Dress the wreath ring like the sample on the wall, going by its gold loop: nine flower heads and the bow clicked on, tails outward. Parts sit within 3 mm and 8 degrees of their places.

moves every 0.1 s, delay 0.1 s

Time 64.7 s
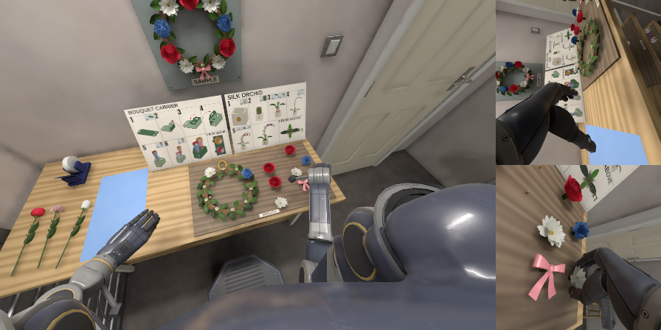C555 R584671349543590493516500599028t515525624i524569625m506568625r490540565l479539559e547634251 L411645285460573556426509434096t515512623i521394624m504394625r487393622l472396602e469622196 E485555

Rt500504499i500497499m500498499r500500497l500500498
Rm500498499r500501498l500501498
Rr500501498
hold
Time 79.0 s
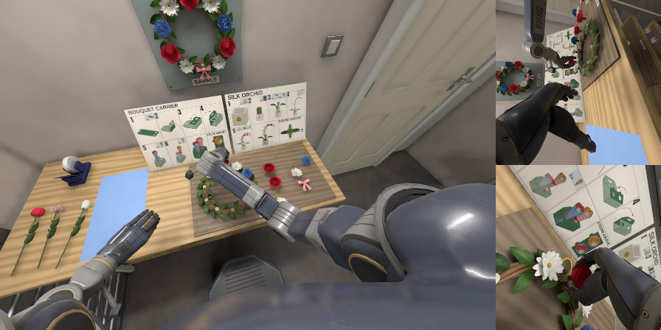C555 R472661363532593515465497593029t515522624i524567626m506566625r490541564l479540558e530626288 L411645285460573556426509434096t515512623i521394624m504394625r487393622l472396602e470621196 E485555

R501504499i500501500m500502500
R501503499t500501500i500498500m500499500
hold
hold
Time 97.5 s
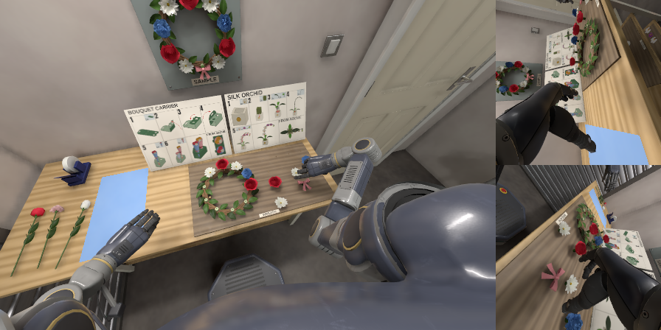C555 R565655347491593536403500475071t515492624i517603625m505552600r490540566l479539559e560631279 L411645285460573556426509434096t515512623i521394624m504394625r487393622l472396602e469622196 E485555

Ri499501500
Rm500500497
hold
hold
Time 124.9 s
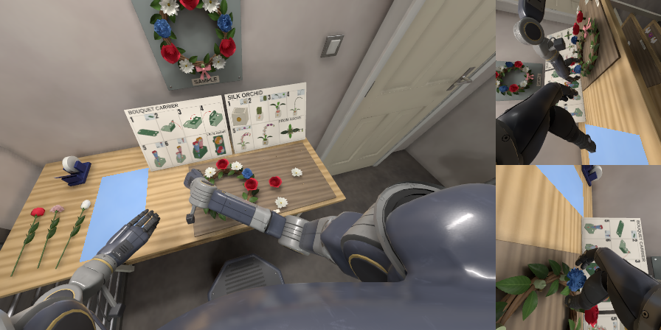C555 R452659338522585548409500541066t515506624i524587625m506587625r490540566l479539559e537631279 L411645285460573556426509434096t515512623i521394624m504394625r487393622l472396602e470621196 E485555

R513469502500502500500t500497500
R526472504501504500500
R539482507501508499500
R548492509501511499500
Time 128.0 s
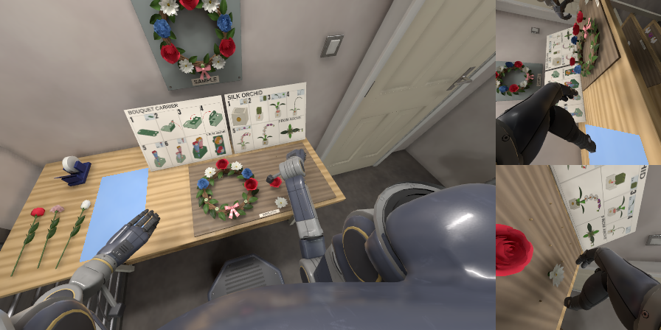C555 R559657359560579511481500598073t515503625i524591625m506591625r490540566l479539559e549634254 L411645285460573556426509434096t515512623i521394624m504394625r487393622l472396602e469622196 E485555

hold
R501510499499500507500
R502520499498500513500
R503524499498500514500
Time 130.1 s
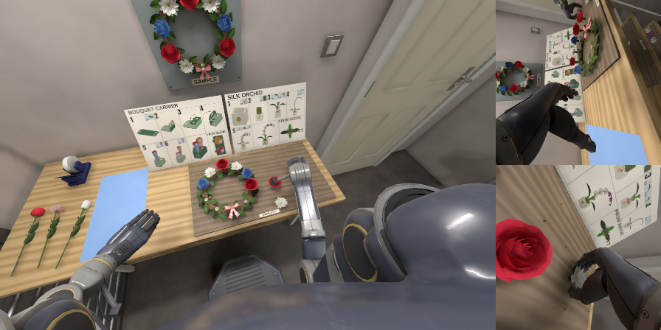C555 R559671359543590508481500598029t515524625i523568625m506568626r490540566l479539559e548634253 L411645285460573556426509434096t515512623i521394624m504394625r487393622l472396602e469622196 E485555

Rt500504499i500497499m500496499
Rr500500497l500500497
Rm500498500
Ri500499500r500501498l500501498
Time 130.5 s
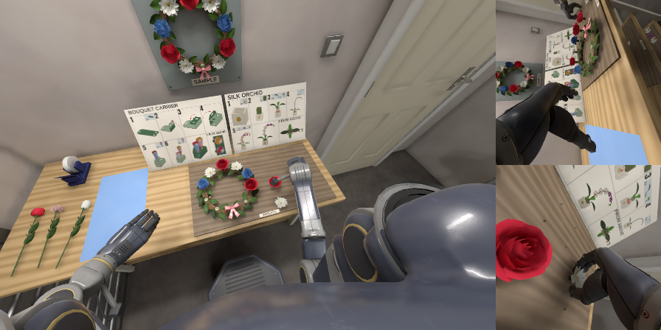C555 R559671359543590508481500598025t515526624i524566625m506566625r491540563l479539557e548634253 L411645285460573556426509434096t515512623i521394624m504394625r487393622l472396602e469622196 E485555

R500498499
R500489499
R498479499
R492469495500498500500
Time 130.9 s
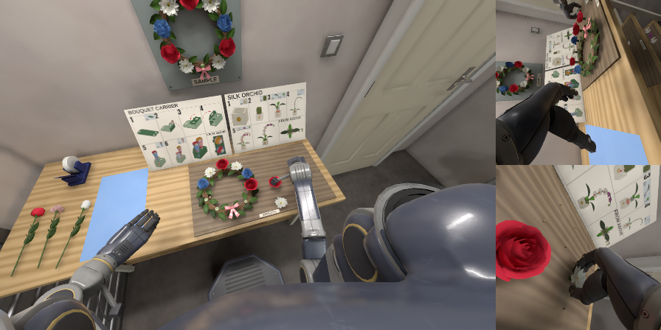C555 R559669359543590508481500598025t515526624i524566625m506566625r491541561l479540555e548634253 L411645285460573556426509434096t515512623i521394624m504394625r487393622l472396602e469622196 E485555

R484462491500496500500
R472466485500495500500
R462473480500494500500
R457482476499493500500
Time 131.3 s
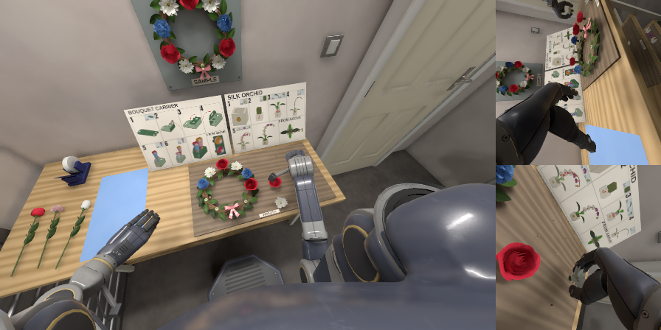C555 R549654354542590511475499597025t515526624i524566625m506566625r491541561l479540555e549634252 L411645285460573556426509434096t515512623i521394624m504394625r487393622l472396602e469622196 E485555

R454489475499493500500
R453493475500493500500
R453495476500493500500
R453496476500492500500
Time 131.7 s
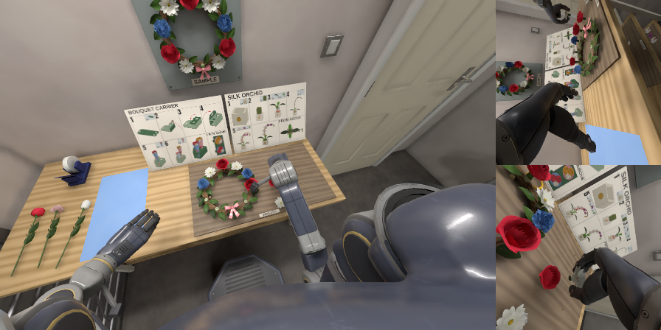C555 R532649345541590515466500594025t515526624i524566625m506566625r491541561l479540555e552633250 L411645285460573556426509434096t515512623i521394624m504394625r487393622l472396602e469622196 E485555

R453497475500492500500
R454497475500492501500
R454496476499492501500
R453496475499492500500
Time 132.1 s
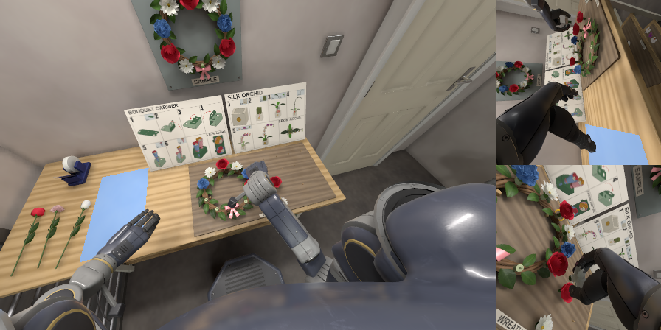C555 R508647333538590521453499589025t515526624i524566625m506566625r491541561l479540555e553634254 L411645285460573556426509434096t515512623i521394624m504394625r487393622l472396602e469622196 E485555

R453496475500492500500
R453498476500493500500
R454500476500493500500
R454504476499493500500e483498528
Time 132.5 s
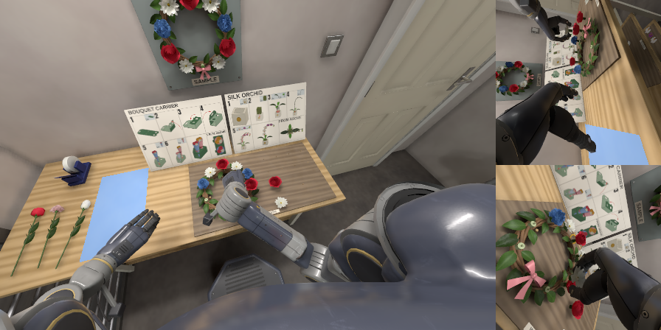C555 R487646323536590525444500583025t515526624i524566625m506566625r491541561l479540555e548634265 L411645285460573556426509434096t515512623i521394624m504394625r487393622l472396602e469622196 E485555

R457510477499493501500e483497525
R467518482500495501500
R477523487500496501500
R487522492500497501500
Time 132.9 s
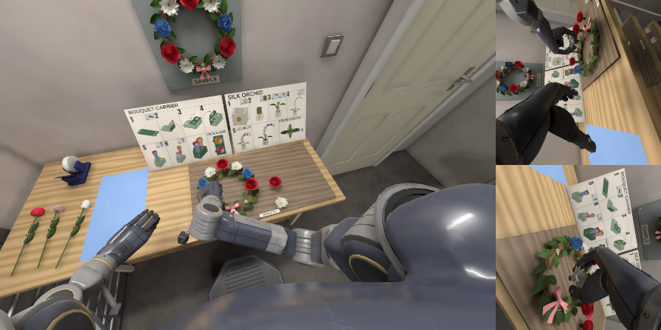C555 R471652314534590528437500577025t515526624i524566625m506566625r491541561l479540555e543633272 L412645285460573556426509434096t515512623i521394624m504394625r487393622l472396602e470622196 E485555

R495518496
R500510498500499500500
hold
Rt501503500i500498500m500498499r499501499
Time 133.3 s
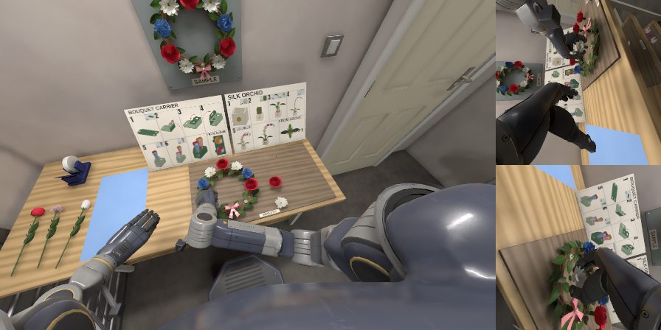C555 R468658312533590529435500576025t515526624i524566625m506566625r491541561l479540555e543633271 L411645285460573556426509434096t515512623i521394624m504394625r487393622l472396602e469622196 E485555

hold
hold
Rt501502500i500499500
R501500500m500499500r500500501
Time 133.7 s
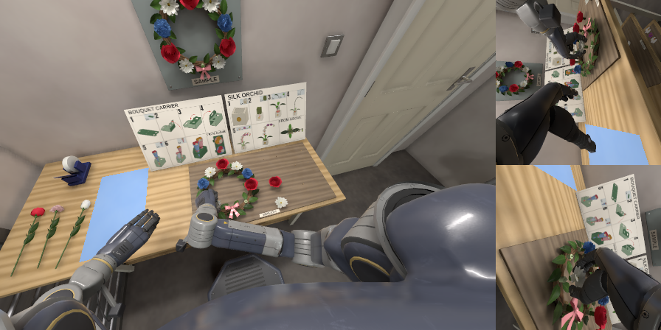C555 R468658312533590529435500576024t515526624i524566625m506565625r490542561l479540555e543633271 L411645285460573556426509434096t515512623i521394624m504394625r487393622l472396602e470622196 E485555

R502500500t500501500l500499501
Ri499500500r500499502
hold
Rm501500500l501500501
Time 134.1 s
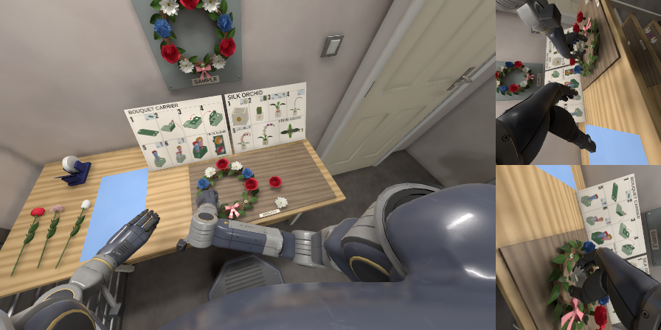C555 R468659313533590529435500576025t516525625i524566625m506565625r490541562l478540556e544633271 L411645285460573556426509434096t515512623i521394624m504394625r487393622l472396602e470622196 E485555

Rt500501500r500500501l501500501
R501500499
R503502499r500500501l500500501
R503503499m499499500r500500501
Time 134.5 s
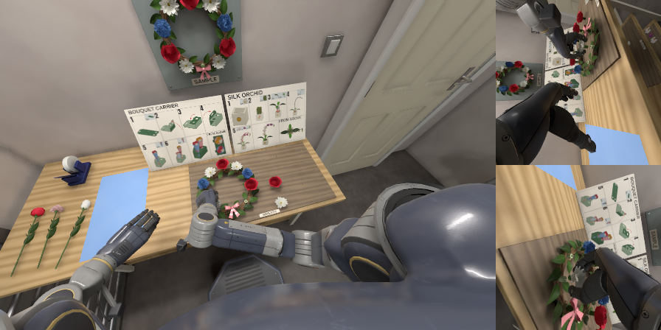C555 R468659313533590529435500576026t516525625i523567625m507566625r490541563l479539557e544633271 L411645285460573556426509434096t515512623i521394624m504394625r487393622l472396602e470622196 E485555

hold
Rt499501499i501500500
hold
hold
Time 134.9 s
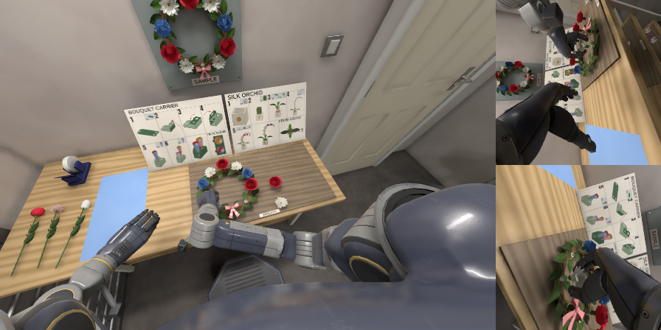C555 R469660313533590529435500576026t515525624i524567625m506565625r490541564l478539558e544633270 L411645285460573556426509434096t515512623i521394624m504394625r487393622l472396602e469622196 E485555

R502501499t500501500
R502502499t501504500i499498500
R502502500m500498500r500500499l501500499
R501502500r500500498l501500498
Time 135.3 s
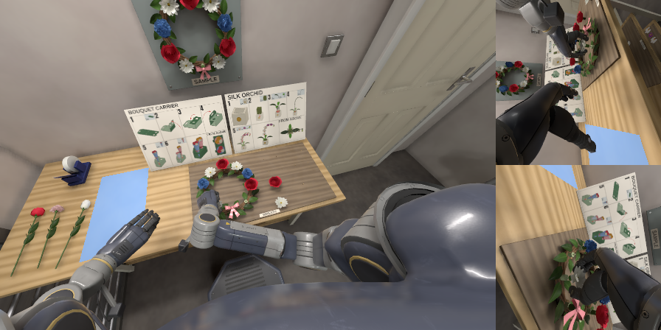C555 R469660313533590529435500576025t515526624i524567625m506565625r490541564l478539558e545633269 L411645285460573556426509434096t515512623i521394624m504394625r487393622l472396602e469622196 E485555

R501503499t500502500
R501503499
R501503499i500499500m500499500
R501502500t500501500r500500501l500500501
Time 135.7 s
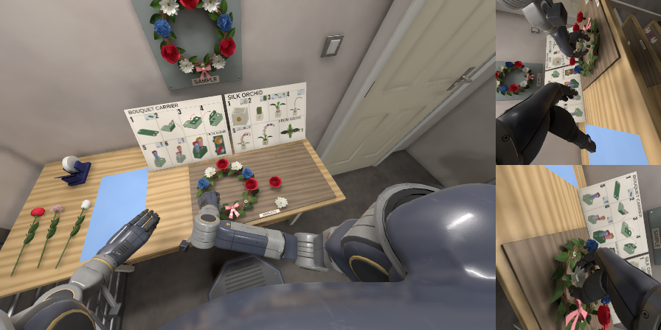C555 R469662312533590529435500576025t515526625i523566626m506565626r490541562l479539556e545634269 L411645285460573556426509434096t515512623i521394624m504394625r487393622l472396602e470622196 E485555

hold
hold
R500500499r500500501l500500501
Rm500500499
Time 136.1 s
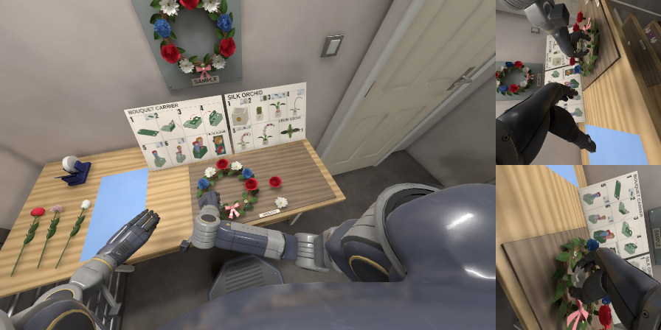C555 R469662313533590529435500576026t515525625i523567626m506565626r490540563l479539557e546634269 L411645285460573556426509434096t515512623i521394624m504394625r487393622l472396602e469622196 E485555

Rt500501500
Ri500499500m500499500
Rt500499500i500501500m500501501r500500499l500500499
Rt500498500i500502500m500502501
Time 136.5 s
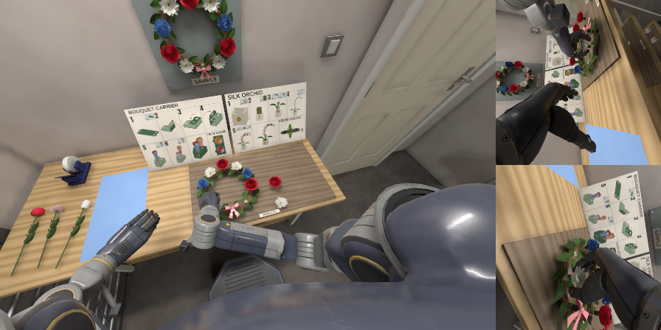C555 R469662313533590529435500576028t515524625i524567626m506566626r490540563l478539557e545634269 L411645285460573556426509434096t515512623i521394624m504394625r487393622l472396602e469622196 E485555

Rt500497500i500504500m500504500
Rt500496500i500505500m500505500
Rt500490500i500511500m500513500r500500502l501500501
Rt500483499i500517499m500519499l501500502
Rt500483499i500518499m500519499r500500502
